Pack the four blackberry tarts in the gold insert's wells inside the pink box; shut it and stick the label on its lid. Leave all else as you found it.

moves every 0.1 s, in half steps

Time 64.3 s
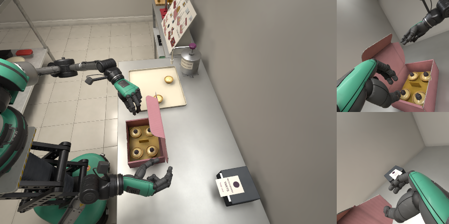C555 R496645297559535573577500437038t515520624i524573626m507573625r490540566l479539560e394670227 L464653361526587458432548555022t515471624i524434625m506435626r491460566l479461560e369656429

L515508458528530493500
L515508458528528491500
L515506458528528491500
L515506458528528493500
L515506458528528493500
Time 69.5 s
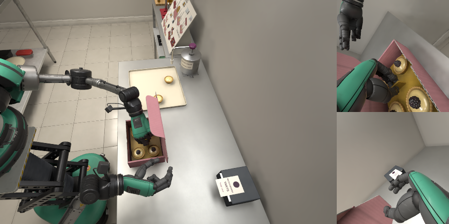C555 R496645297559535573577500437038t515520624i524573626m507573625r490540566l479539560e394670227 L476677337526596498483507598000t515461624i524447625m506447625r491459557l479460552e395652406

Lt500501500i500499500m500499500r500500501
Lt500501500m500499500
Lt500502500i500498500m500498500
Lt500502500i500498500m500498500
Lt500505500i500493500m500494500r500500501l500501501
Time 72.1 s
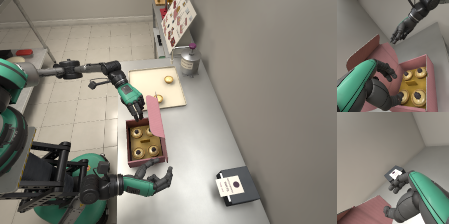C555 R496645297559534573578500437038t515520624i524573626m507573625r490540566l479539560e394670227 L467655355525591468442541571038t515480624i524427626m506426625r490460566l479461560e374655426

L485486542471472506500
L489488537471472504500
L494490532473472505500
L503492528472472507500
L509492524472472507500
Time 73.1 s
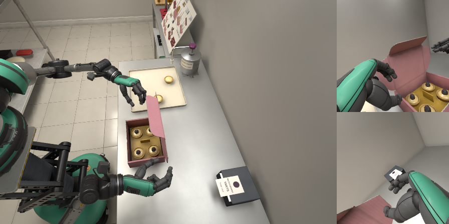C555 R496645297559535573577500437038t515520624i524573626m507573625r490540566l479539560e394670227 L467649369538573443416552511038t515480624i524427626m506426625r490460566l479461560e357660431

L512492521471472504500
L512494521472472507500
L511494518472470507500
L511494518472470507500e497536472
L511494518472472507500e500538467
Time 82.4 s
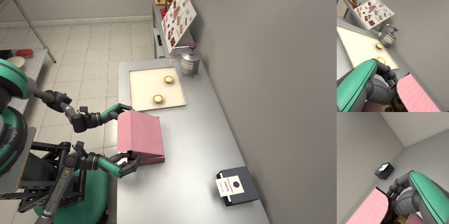C555 R471662312581523554556500417002t515539624i523556624m506555626r490543556l478542551e380684239 L463663359594523476476500403006t514463623i523441624m505442625r490457556l478458551e355687397

L496500503500506500500t500506500i499494500m500494500r500501502l500501501
Rt502505499l501500501 L489498504498516504500t500511501i500487501m500490501r500503503l501503503
Ri500499500 L479498508498528508500t501511501i501486501r500502506l501502505
L473496510497534512500i501495501r500501504l500501503
Rt500504499r500500501 L475496515497536516500i501501500m501498500l500500502e469462580
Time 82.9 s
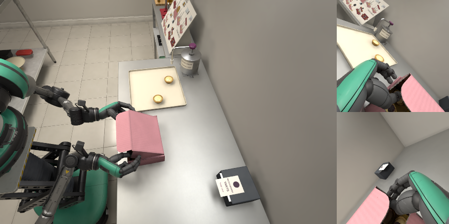C555 R471662312580523555556500417001t516539624i523556625m506554626r490543556l478542551e380684239 L459663359588527461461497408029t515474624i523428625m506432626r490460561l479461555e350684406

Rl500499500 L483496523496536522500r500500502l500499503e481450584
L491498533496532527500e490442583
L496498538495530529500r500500502
L499500539495530531500r500500502l500500501
L499500539495530531500r500500502
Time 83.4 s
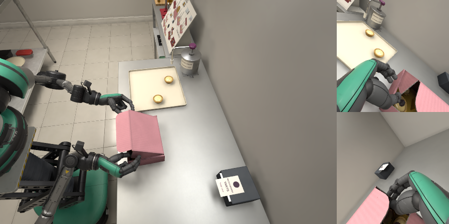C555 R471662312580523555556500417001t515539624i523556625m506554626r490543557l478541551e380684239 L456663366567542438439483422030t515475624i524430625m506431625r490460564l478460558e347671425

L507498536494528532500t500506500i500495500m500494500r500500502
L520494529496528533500t500512500i500489500m500488500l501501501
L538490522496526533500t500516500i500484500m500484500
L551488513496526533500t500514500i500487500m500487500
L561486506496526533500i500492500
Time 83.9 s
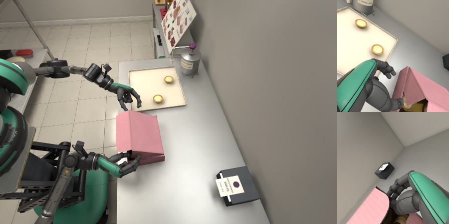C555 R471662312580523555556500417001t515539624i523556625m506554626r490543557l478541551e380684239 L462661372537553424431462439061t515491624i524415625m507415626r490460566l479461559e357659432

L565484504496526533500
L565484504496526533500
L565484504496526533500
L566486504497526534500
L565486506498524532500
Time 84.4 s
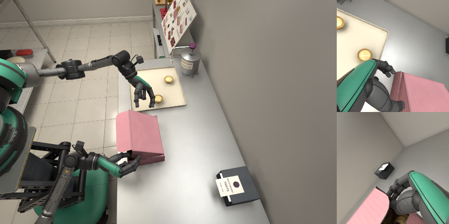C555 R471662312580523555556500417001t515539624i523556625m506554626r490543557l478541551e380684239 L476658373502556417433439457067t515494624i524412625m507412625r490460566l479461559e383652422

L562488500497522530500
L558490490497518525500
L552496469499512517500
Rt499504498m500495497l501500501 L549502443500506509500
L537514435
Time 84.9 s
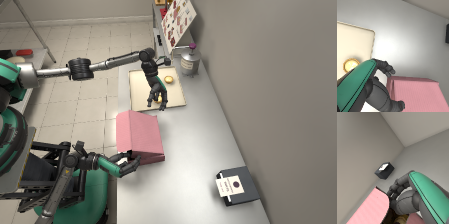C555 R471662312580523555556500417001t515539624i523556625m506554626r490543557l478541552e380684239 L489655367479552417440426469067t515494624i524412625m507412625r490460566l479461559e402637405

L521528446
L506538468
L498544486
Rt500502500m500498500 L494540493
Rt500499500m500499500 L490534498
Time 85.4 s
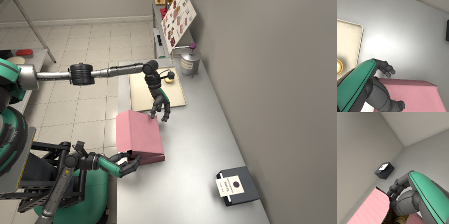C555 R471663312580524555556500417001t515539624i523556625m506554625r490543557l479541552e380684239 L491664358479552417440426469067t515494624i524412625m507412625r490460566l479461559e403641400

Rt500499500i500501500m500501500 L490522498
Rt500498500i500502500m500502499
R496500498498494499500t500501500i500501500m500500499
R492498494494484499500t500499500i500501500m500500499
R485498489488474497500t500494500i500506500m500507500r500499501l500500501e496470434 L500500500
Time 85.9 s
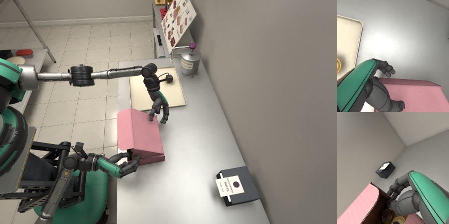C555 R470663312578524558560498420004t515537624i523557625m506556625r490543557l479541552e380683236 L490667358480552417440426468067t515494624i524412625m507412625r490460566l479461559e402643401

R480496486486468498500t500487500i500512500m500515500r500498503l500499502e493456415
R480496482482466496500m500513501r500499503l501497503e494446409
R485494480478466496500m500507500r500497504l500499505
R495496478472470494500i501502500m500501500r500498504l500499504
R502496477468472492500l500500503
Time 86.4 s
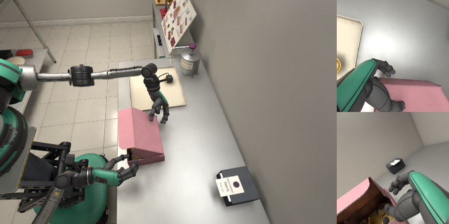C555 R466662308561534572579484441029t515525624i523569625m506570625r490540563l479539557e379670216 L490667358480552417440426468068t515495624i524412625m507412625r490460566l479461559e402643401

R506498474469474490500r500500502
R506498472467476491500r500500502l500500502
R506496472467476491500
R507496475467476491500r500501501
R507496477468476492500t500499500i500501500
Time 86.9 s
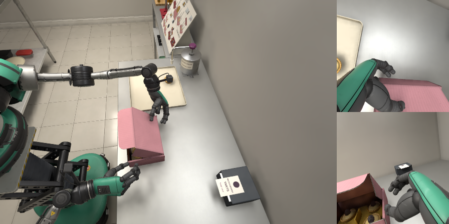C555 R466662302548550572587465467030t515524624i524569625m506569625r490540565l478539560e379652202 L490667358480552417440426468068t515495624i524412625m507412625r490460566l479461559e402643401

R507494477469476490500t501504499i500499500m500498499r500501499l501500499
R504488482468476489500t500501500m500498500r500500501l501500500
R503478493467476491500i500501500m500499500r500500501
R502468501465478490500t500504500i500499500m500498500r500500499l500501498
R502462505466478488500t500500501m500500501r499500500l499500500
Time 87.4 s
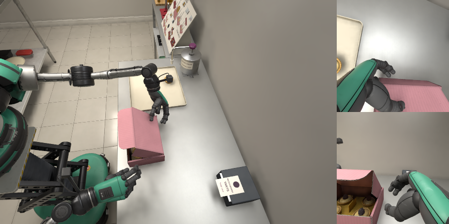C555 R467659298538566565588452497027t515526624i524569625m506567625r491540566l479539559e381637197 L490667358480552417440426468068t515495624i524412625m507412625r490460566l479461559e402643401

R499460506466478488500t500501500i499500500m500499500l499500500
R501460507468476489500t500505499i499498500m500497499r500500498l500500499
R499460506467476491500t500501500i500501501m500499500r500500501l501500500
R499462506467478491500t500503500i500499500m500499500r500500499l501500500
R498462508466478488500t500496501i501499500m500502501r500500502l500500501
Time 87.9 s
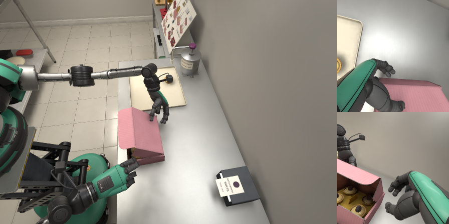C555 R467650299533580550581449528023t515529624i523568625m506566625r490540565l479539559e385631197 L490667358480552417440426468068t515495624i524412625m507412625r490460566l479461559e402643401

R500462509466478488500r500500501l500500501
R500462509466476488500
R498462508465476490500t500499500m500501500
R498462508466478488500
R498462508468478489500
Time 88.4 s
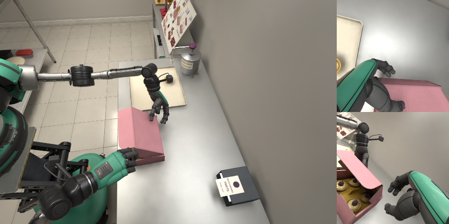C555 R467641301533589532568454557026t515526624i524567625m506567625r490540566l479539560e392630201 L490667358480552417440426468068t515495624i524412625m507412625r490460566l479461559e402643401

R496466514468476489500
R492472523468474492500
R484480539470472493500
R478486552473470492500
R473490562475468493500e554492550 Lt499500500
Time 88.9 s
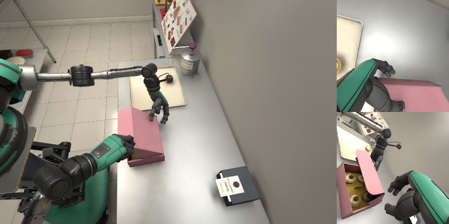C555 R465635307534593516549468581026t515526624i524567625m506567625r490540566l479539560e404630209 L490667358480552417440426468068t515495624i524412625m507412625r490460566l479461559e402643401

R472492564475468493500
R471494566474468494500
R471496566474468494500
R471494566476468495500
R470494565476468495500
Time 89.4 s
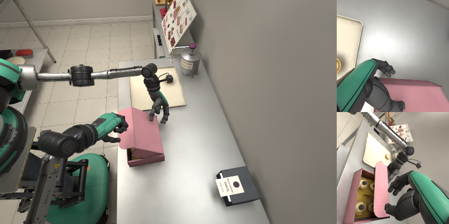C555 R458634323536593505522487597026t515526624i524567625m506567625r490540566l479539560e417627224 L490667358480552417440426468068t515495624i524412625m507412625r490460566l479461559e402643401

R472500564478472494500
R477514564482476496500
R485530557488484497500
R492540545494490499500
R497534530
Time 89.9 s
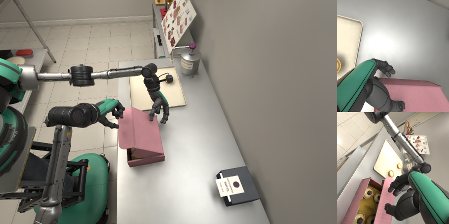C555 R454638337538592498504500600026t515526624i524567625m506568625r490540566l479539560e424626238 L490667358480552417440426468068t515495624i524412625m507412625r490460566l479461559e402643401

R498518514
hold
hold
hold
R497508496 L485500504500498500500
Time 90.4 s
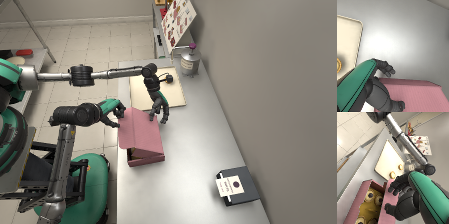C555 R453641339538593499504500600026t515526624i524567625m506567625r490540566l478539560e425627240 L490667358480552417440426468068t515495624i524412625m507412625r490460566l479461559e402643401

R495518497500498500500 L473502505500496500500
R491524496500496500500 L476502504
R492524498500494500500 L488500501501498498500
R494524495e495506487 L498498499502500496500
R495524496500496500500i499501501 L500500500501500494500e495502511
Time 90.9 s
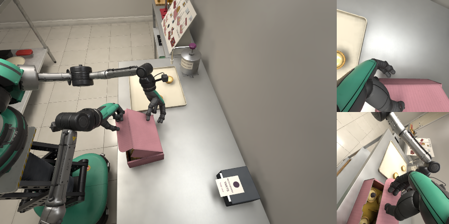C555 R452646339538593500501500600026t515526624i524567625m506567625r490540566l479539560e423629237 L486667359482553417440427466068t515495624i524412625m507412625r490460566l479461559e399647405

R499524497
R504526502 Lt501500500
R508528502i500500499
R511526501
R511522501
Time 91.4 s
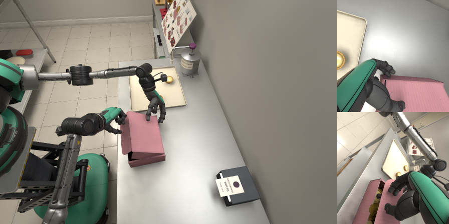C555 R453653339538593501499500600026t515527624i523567625m506567625r490540566l478539560e423632236 L486668359483553417439428467068t516495624i524412625m507412625r490460566l479461559e398647406

R513520501 Lt499500500
R514520502 L498500499
R514522502 L498500499501500498500
R510524502m500502501 L496502498501500494500
R506526501m500503501 L496502498502500490500m499501500
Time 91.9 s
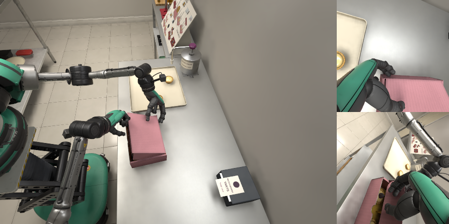C555 R455657339538593501499500600025t515527624i523568625m506565624r490540566l479539560e422634236 L486667359484554417437430466068t515495624i524412625m507411625r490460566l479461559e397648407

R502528501 L495504497501500487500
R498528499 L493504497502500486500
R494528499m500503501 L492506498503500484500
R492526498m500504502 L492506498504500482500
R492522498 L493506497504500482500m499502500
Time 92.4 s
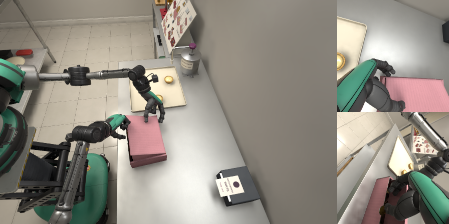C555 R454664339538593501499500600026t515527624i523568625m507567626r490540566l478539560e421637235 L485668359493558419428441464068t516495624i524412625m507411625r490460566l479461559e393652411

R488516497 L492506498504500482500
R477502493m499502501 L493506497502502486500t498500500
R466486488502500501500 L493506497502502490500
R474478479508498506500m499501500 L493504497502500492500t496500500
R491480467515496511500m500499499 L495504497502500490500t496499500
